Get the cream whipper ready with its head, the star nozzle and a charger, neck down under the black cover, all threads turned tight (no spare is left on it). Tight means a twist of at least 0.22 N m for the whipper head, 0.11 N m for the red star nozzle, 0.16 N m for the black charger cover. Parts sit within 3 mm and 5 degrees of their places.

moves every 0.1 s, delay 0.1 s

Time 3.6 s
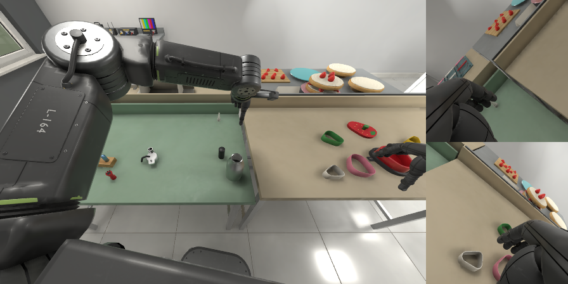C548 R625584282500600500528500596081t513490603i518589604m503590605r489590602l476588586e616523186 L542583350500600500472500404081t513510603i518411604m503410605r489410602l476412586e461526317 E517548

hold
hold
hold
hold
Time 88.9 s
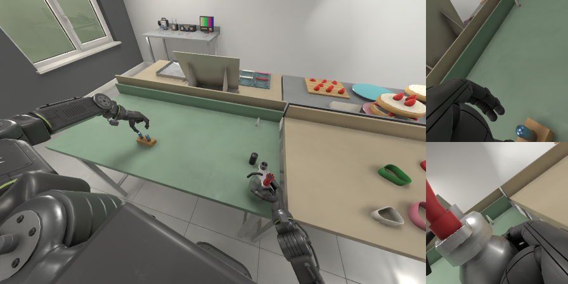C548 R546632309432520571572499569066t513500604i518578605m504579605r490579602l478576591e576625189 L412624377500600500428500431032t513483605i520439605m505438605r492466555l482467550e390558292 E527548

L502499500
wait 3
L503505500
L505512500
L506523500
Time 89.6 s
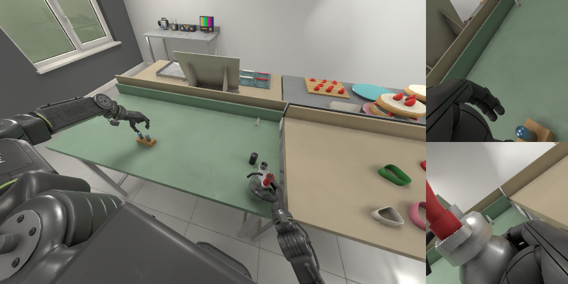C548 R546632309432520571572499569066t513500604i518578605m504579605r490579602l478576591e576625189 L413625377500600500428500431032t513483605i520439605m505438605r492466555l482467550e390558293 E527548

L505529500
L503532499
Ri499469497r500493500l500498501 L502528500t500497500i500502500m500503500
L501520499t500491500i500508500m500509500
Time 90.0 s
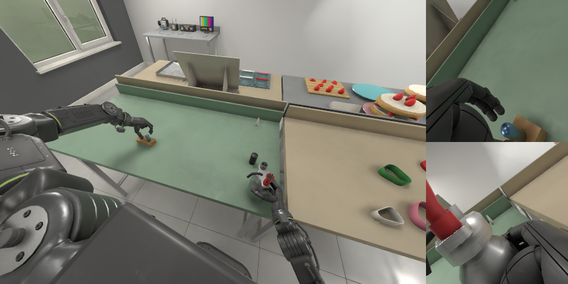C548 R546632309432520571572499569066t513500604i518578605m504579605r490579602l478576591e576625189 L414636377500600500428500431032t513483605i520439605m505439605r492466555l482467550e393558297 E527548

L500513499t500495499i500503500m500503499e504505505
L501506499t501481495i499509498m500509497r500500498l500500499
Lt500497500i500503500m500504500r499500500l501500500
L501499500i500503501m500503501
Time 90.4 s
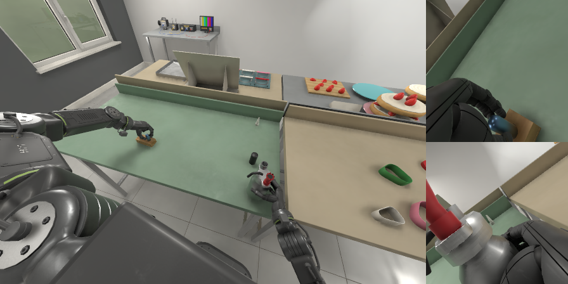C548 R546631309432520571572499569066t514500604i518578605m504579605r490579602l478576591e576625189 L414638377500600500428500431013t513472603i519446605m505446604r492466554l482467549e394558299 E527548

Lt501494498i500504499m500502499
Lt503474488i498512495m500510494r500500498l500500498
Lt505465480i498517492m499516491
L501497499i498518492
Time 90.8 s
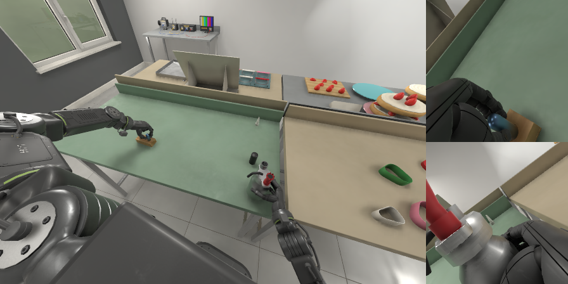C548 R546631309432520571572499569066t514500604i518578605m504579605r490579602l478576591e576625189 L414638377500600500428500431009t513470603i520447605m505448604r491466554l482467548e394558299 E527548

L501492499t505467480i497520491m499517491r500500498l501500498
L501483499i495523490m501515492r500500498
L502474499t503476486i493525490m500506498r500500498l501500498
L505466498t499481491i497523492m500493506r500500498l500500498
